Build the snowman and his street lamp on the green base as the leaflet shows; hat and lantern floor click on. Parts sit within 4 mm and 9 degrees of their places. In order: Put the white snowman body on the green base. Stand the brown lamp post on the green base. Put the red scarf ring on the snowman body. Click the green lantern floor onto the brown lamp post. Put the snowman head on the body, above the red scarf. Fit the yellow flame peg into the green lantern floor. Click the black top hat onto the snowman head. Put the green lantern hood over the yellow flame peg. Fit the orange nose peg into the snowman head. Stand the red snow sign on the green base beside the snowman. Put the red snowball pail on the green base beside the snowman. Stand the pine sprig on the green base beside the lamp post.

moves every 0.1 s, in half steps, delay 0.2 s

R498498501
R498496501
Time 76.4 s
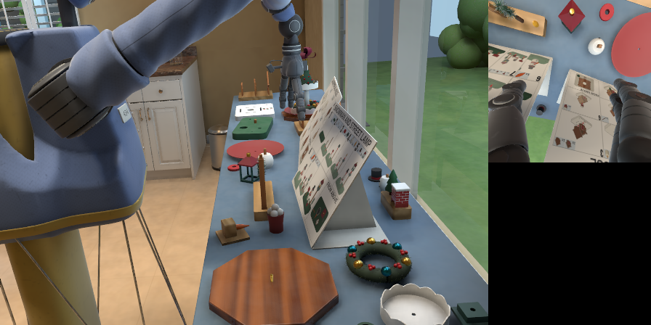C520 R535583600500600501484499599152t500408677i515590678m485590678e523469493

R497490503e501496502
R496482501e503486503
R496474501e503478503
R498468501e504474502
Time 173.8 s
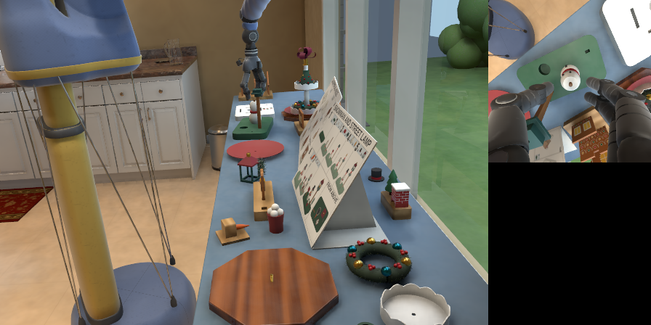C520 R505598752499600502563499578057t500459676i515539678m485539678e527468654

hold
R495468494499502498500t500504500i500496500m500496500
R493436482499504498500t500511500i500488500m500488500
R489420459500506500500t500512500i500488500e516454454
R484426432500508500500t500503500i500498500m500498500e519454433
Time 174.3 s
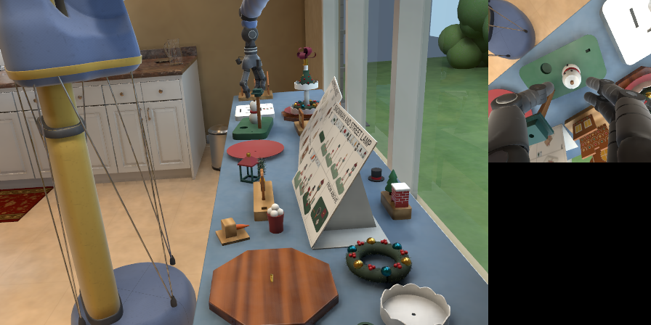C520 R505594751499600502564499577054t500461676i515538678m485538678e528467653

R481440413500510500500t500509498i500493498m500493499e520462419
R481454401498510501500t500503500i500497500m500497500
R482468397498510501500t500510497i500491498m500492498
R483482394497510500500t500521493i500483495m500483495
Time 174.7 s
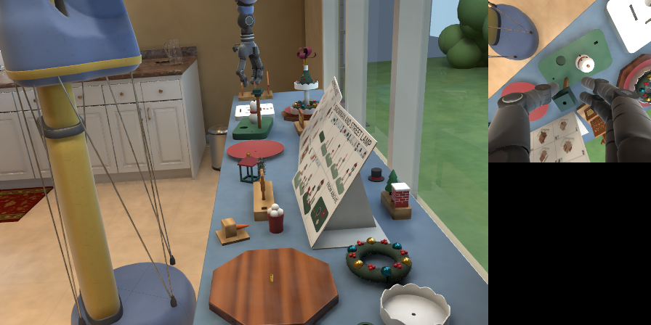C520 R502579735500600503569498573035t500472676i515528677m485529678e532457639

R485488394497512500500t500502500i500498500m500498500e510496402
R488494394498512501500t500493503i500505502m500504502e506496397
R491498389498512501500e501502394
R494500389497512500500e498504393
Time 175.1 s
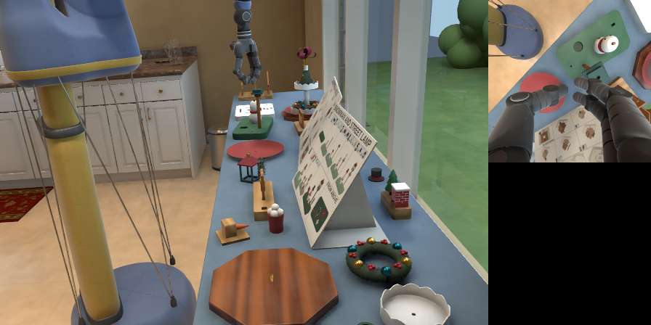C520 R499575712500600503575498566013t500483673i515518676m485519676e535454618

R497506392496512501500e494510395
R501508391497514503500e487512387
R502514392498514501500e482514384
R505514393500514500500e475510382
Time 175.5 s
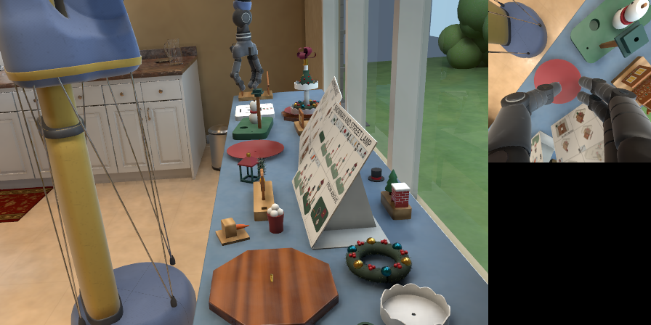C520 R499576687500600502581499559030t500473676i515525678m485525678e534455594

R507518394497514500500
R506518397497514500500
R508522396498512501500
R508522396500512500500e451514381
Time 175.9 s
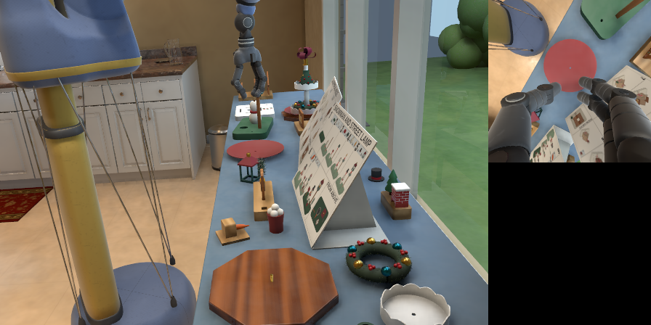C520 R500580666500600502586499551030t500473676i515526678m485525678e529457568

R508522396499514498500
R509524397499514498500
R509528397498514501500
R506528397498512501500e429512395
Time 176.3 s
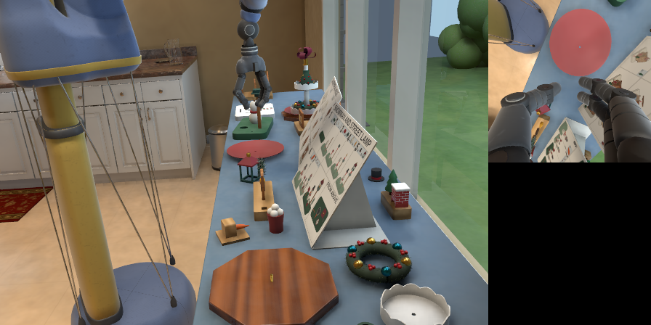C520 R503586639500600502591499541030t500473676i515526678m485525678e519460542

R505528398499512498500
R503528400499512498500
R502530398499512498500
R501532399499512498500
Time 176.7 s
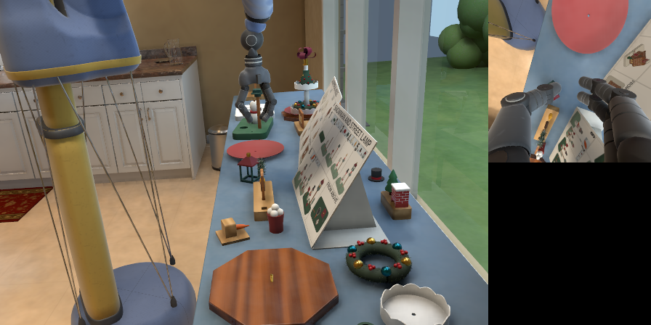C520 R505593616500600501595500532030t500473676i515526678m485526678e503464519

R499532401500512500500
R496534398500510500500
R496536400499510498500
R495538402499510498500
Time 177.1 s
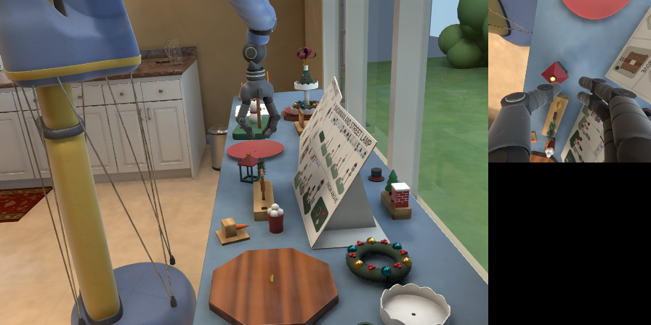C520 R506601593500600501597500523030t500473676i515526678m485526678e485467500

R494540407500508500500
R494544416500506500500
R494542444499506498500
R498536476
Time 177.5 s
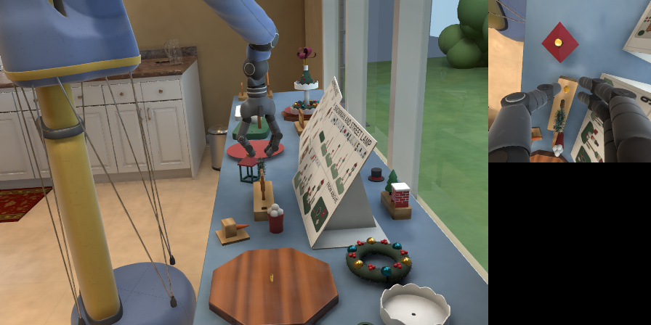C520 R506610571500600501599500517030t500473676i515526678m485526678e468467488

R498520494
R497504500
hold
hold
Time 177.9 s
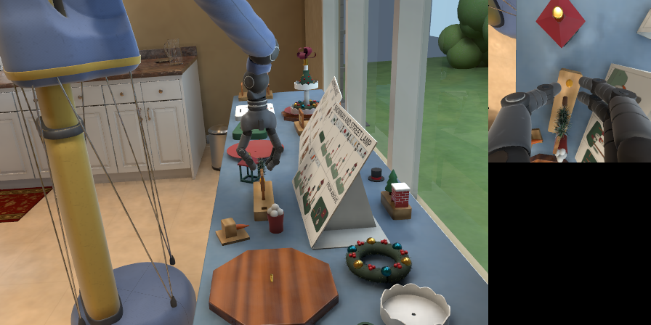C520 R505617565500600500599500515030t500473676i515526678m485526678e465467487

R500522500
R504546502t500504499i500497499m500497499
R504550502t500501500i500498500m500499500
R506538500t500506499i500495499m500496499
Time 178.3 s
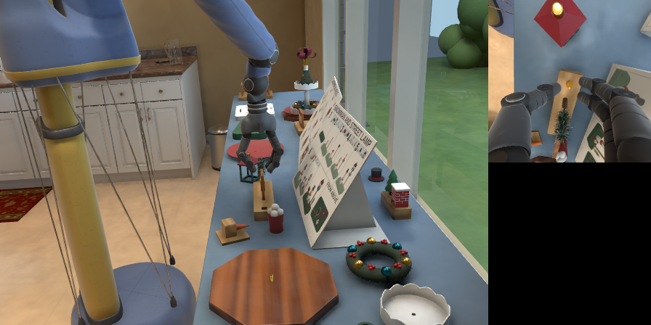C520 R505621565500600500599500515030t500473676i515526678m485526678e466467487

R500518500t500499500i500501500m500501500
R496502501t500499501i500501501m500500501
Rm500501501
hold
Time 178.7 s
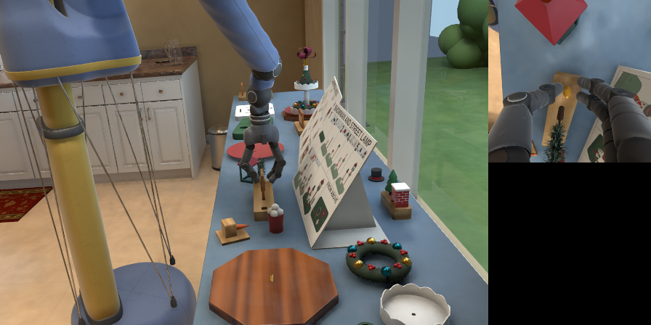C520 R507628565500600500599500515025t500476676i515523677m485524677e472469491

hold
hold
hold
R500498503
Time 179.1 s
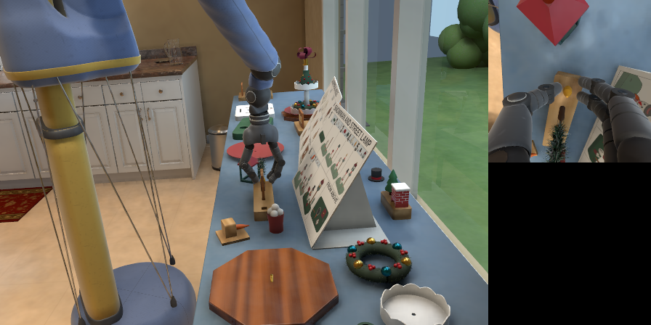C520 R506628565500600500599500515028t500474677i515524679m485524678e472469491

hold
R498496501
hold
hold
Rt500508500i500502500m500489498
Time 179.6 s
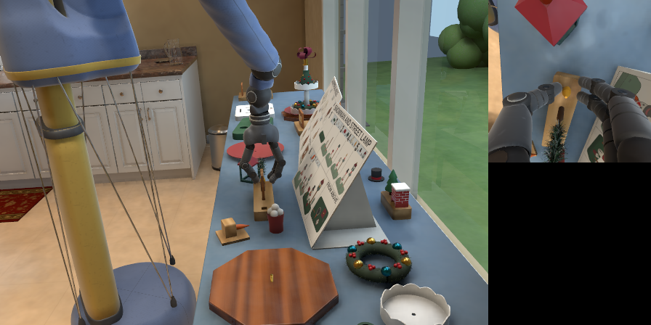C520 R507628565500600500599500515028t500474677i515524679m485524678e472470491

hold
Rm500490498
Rm500490498
Rt500503499m500490497
Rt500505498m500490497
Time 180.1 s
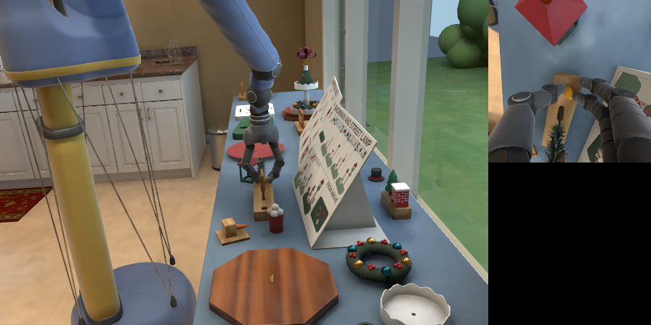C520 R507628565500600500599500515018t500481677i515526679m485515677e472470491

Rt500506497
Rt500508497
Rt500508496
Rt500509496
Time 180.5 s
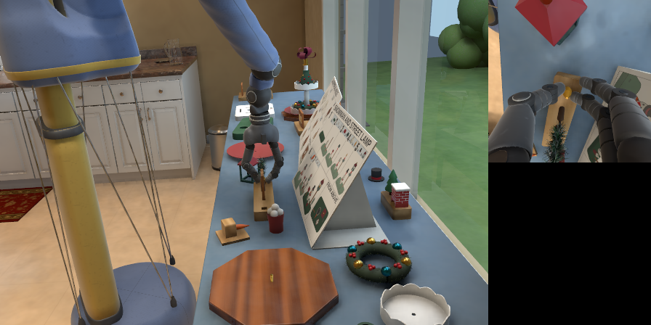C520 R507628565500600500599500515016t500481677i515526679m485511676e472470491

hold
hold
hold
R500474500
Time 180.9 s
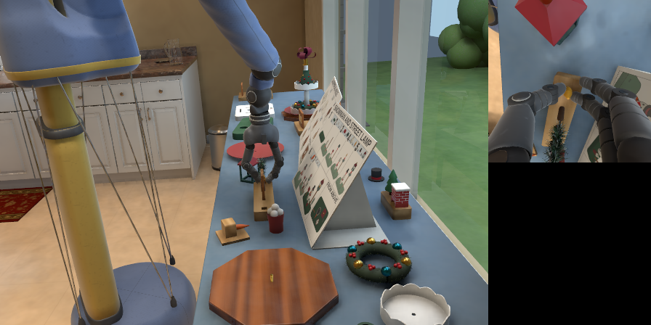C520 R507628565500600500599500515015t500482676i515526679m485512677e472470491

R501452502
R501446520500494500500
R501450541500488500500
R503450568499480498500
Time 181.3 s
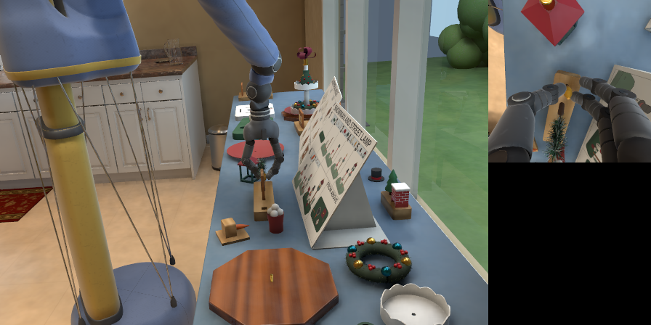C520 R507623565501600500599499515015t500482676i515526679m485512677e469468489

R501452587497476500500
R501454597499474498500
R500456595499472498500
R497456595499468498500
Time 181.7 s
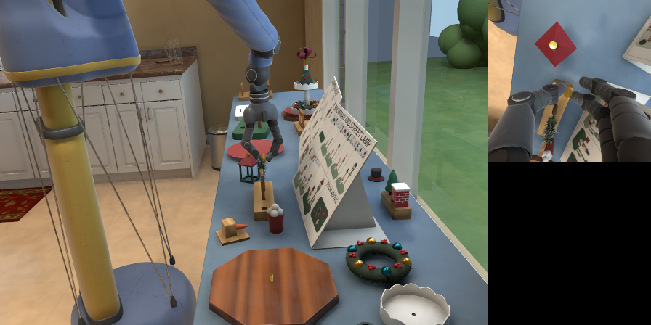C520 R508613579501600500596499528015t500482676i515526679m485512677e475469493

R497458598499466498500e571500561
R497460595499466498500e570494563
R498460596499466498500e567494566
R496460596500464500500e563496567
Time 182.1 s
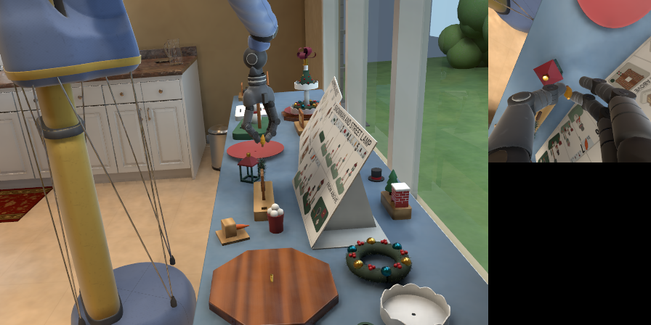C520 R508604600503600500587498550015t500482676i515526679m485512677e490470505

R496462590502466499500e556490568
R496464588500466497500
R495460589500464497500
R495466589502464499500
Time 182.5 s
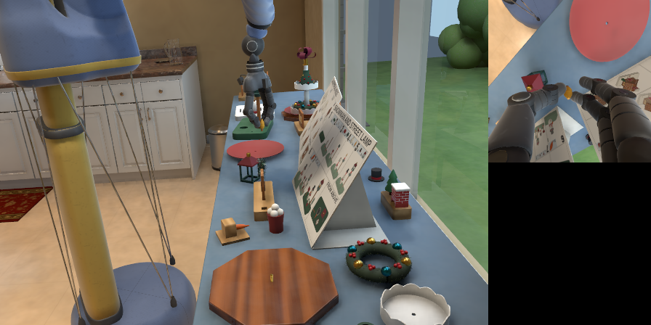C520 R508596621504600501570497571015t500482676i515526679m485512677e505468522

R496466588502464499500
R495466589502464499500e542482577
R495466589502466499500
R496466590502464499500
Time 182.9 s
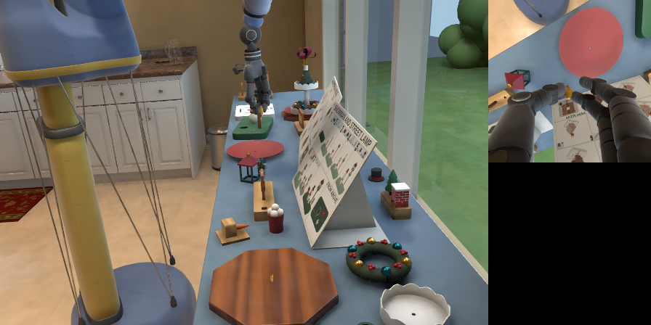C520 R508588641505600502548495588015t500482676i515526679m485512677e517466539

R495468589502464499500
R494468592502464499500e529478580
R493470590502466499500e529452589
R496470596503464497500e524454593
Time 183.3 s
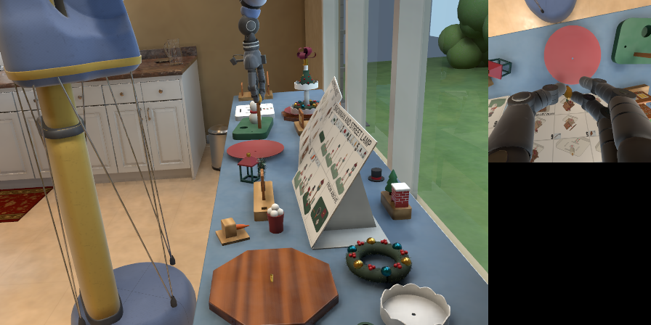C520 R507582658505600504526494597015t500482676i515526679m485512677e526462558

R497472598503464497500e518476582
R495476599503466500500e515488576
R498472602503466500500e514486580
R498478602504468499500e509490584
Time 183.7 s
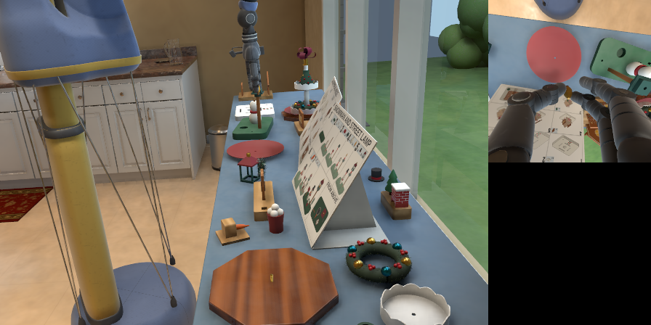C520 R507576681505600507495493600015t500482676i515526679m485512677e532454579

R496484603504470499500
R498486605503470500500
R498490602502472499500
R499502593503478497500e500502577
